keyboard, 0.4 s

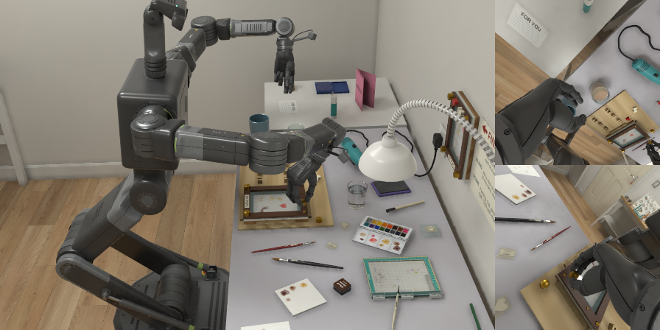R 109 1040 1462, 0 100 1, -90 0 -44, 12, tips 15 32 124, 24 58 126, 6 59 125, -10 42 56, -22 42 51. L 98 915 2006, -12 47 -88, -6 -88 -46, 23, tips 15 -27 124, 24 -66 125, 6 -66 125, -10 -40 66, -21 -39 59. Base. Camera 1117, -3 53 85, 100 5 0

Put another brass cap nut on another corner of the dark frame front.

R> s1 x12
